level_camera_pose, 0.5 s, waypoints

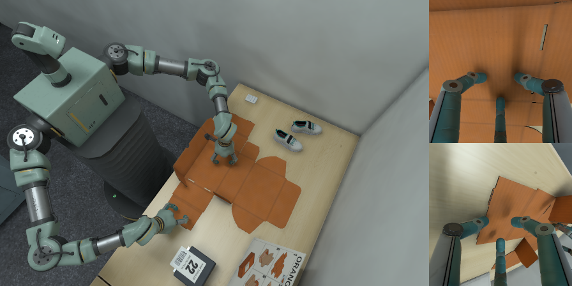R -196 1080 225, 33 87 38, 56 -50 66, 45, tips 0 -32 147, 26 15 146, -26 15 146. L 1 1092 494, -3 100 -6, 4 6 100, 56, tips 0 36 146, 31 -18 147, -31 -18 147. Base. Camera 1111, -3 88 47, 100 4 0
R451770306533587538556450566045t500500500i500500500m500500500 L500773373497600494504506600056t500500500i500500500m500500500 B500500500

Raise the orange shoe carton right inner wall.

R452761309533586538556450566044t500503499 L500776374496600492503508600059t500505502
